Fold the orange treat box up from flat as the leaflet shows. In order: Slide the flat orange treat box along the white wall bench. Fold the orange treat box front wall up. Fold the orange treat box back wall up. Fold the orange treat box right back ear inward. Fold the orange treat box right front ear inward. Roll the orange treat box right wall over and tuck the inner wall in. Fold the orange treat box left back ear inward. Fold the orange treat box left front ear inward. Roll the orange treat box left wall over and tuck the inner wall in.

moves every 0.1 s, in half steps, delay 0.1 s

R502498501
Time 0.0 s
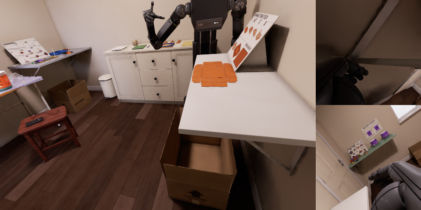C531 R499509515572521434433500426081t513490603i518589604m503590605r489590602l476588586e490557611 L646655536440523424421497561081t513510603i518411604m503411605r489410602l476412586e668578605

R504498502499500497500
R510494503498496490500e500500504
R522488505497492476500e500500509 L502500501
R534480508495484457500e501498516
R545470514492478436500e503500524
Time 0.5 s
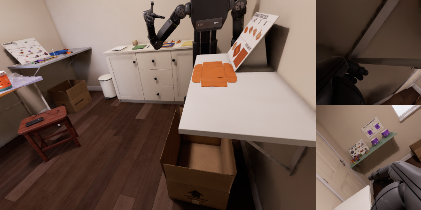C531 R500509515574517435434503425081t513490603i518589604m503590605r489590602l476588586e490557611 L646655536440523424421497561081t513510603i518411604m503411605r489410602l476412586e668578605

R548458520491472411500e504498531
R543448526494466387500e505498538
R528440530499462360500e507496544
R502440532506460337500e508494551
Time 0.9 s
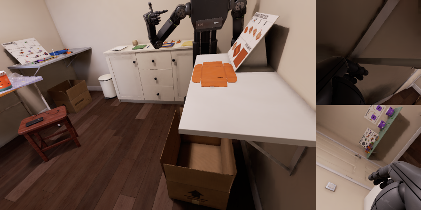C531 R508502518582480446451525416081t513490603i518589604m503590605r489590602l476588586e491557616 L646655536440523424421497561081t513510603i518411604m503411605r489410602l476412586e668578605

R469448527514460317500e510490556
R430470519523460299500e511488559
R398506507530462280500e511484562
R375558495538466268500
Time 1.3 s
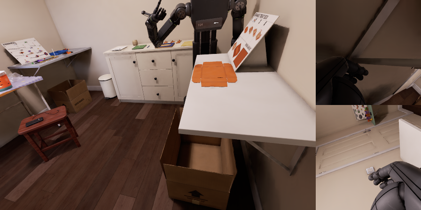C531 R504491523542419458509550414081t513490603i518589604m503590605r489590602l476588586e492555624 L647655536440524424421497561081t513510603i518411604m503411605r489410602l476412586e668578605

R366616486546476259500
R377676487550486254500
R403730501556502255500e509468563
R436780524565524264500e507466557
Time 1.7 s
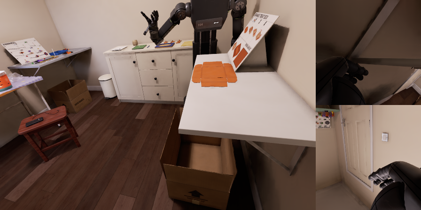C531 R481504521446441440569511428081t513490603i518589604m503590605r489590602l476588586e493552634 L646655536440523424421497561081t513510603i518411604m503411605r489410602l476412586e668578605

R463818555582548293500e498462544
R486830594598564332500e489458530
R503812631609570373500e481458520
R519770662611570404500e479460510
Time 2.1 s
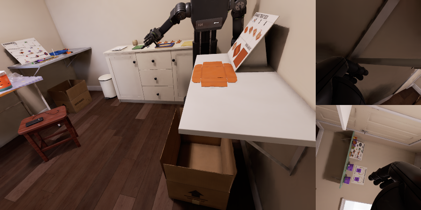C531 R471547525425538447544469416081t513490603i518589604m503590605r489590602l476588586e494547642 L646655536440523424421497561081t513510603i518411604m503411605r489410602l476412586e668578605

R530718676608564429500e478464504
R537664675599558447500e479468498
R536618659585548460500e481474497
R534580633570538473500e486480497
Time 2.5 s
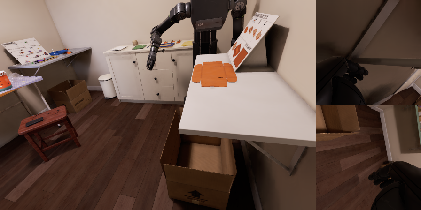C531 R475595555456588517499518402081t513490603i518589604m503590605r489590602l476588586e492541644 L646655536440523424421497561081t513510603i518411604m503411605r489410602l476412586e668578605

R524548599552526481500
R516526562534516490500
hold
hold
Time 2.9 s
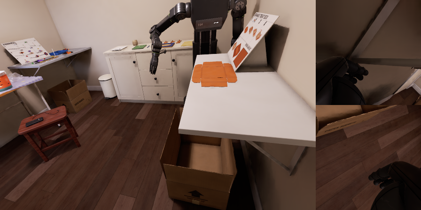C531 R480605574473582550487549414081t513490603i518589604m503590605r489590602l476588586e490539644 L646655536440523424421497561081t513510603i518411604m503411605r489410602l476412586e668578605

hold
R500498500
hold
hold
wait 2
